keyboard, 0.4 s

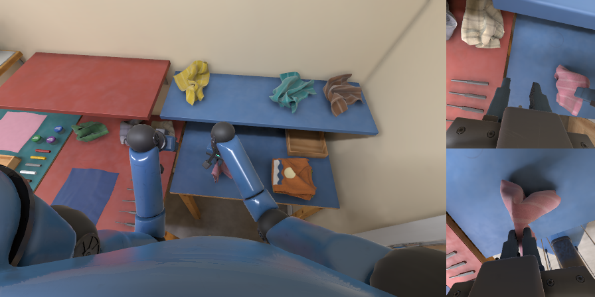R -20 719 369, -9 99 5, 92 10 -38, 11. L -201 613 382, 5 89 45, 99 0 -10, 34. Base. Camera 1663, 0 86 52, 100 0 0

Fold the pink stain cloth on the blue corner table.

R> d1 f19 w13 i8 e5 j10 x5
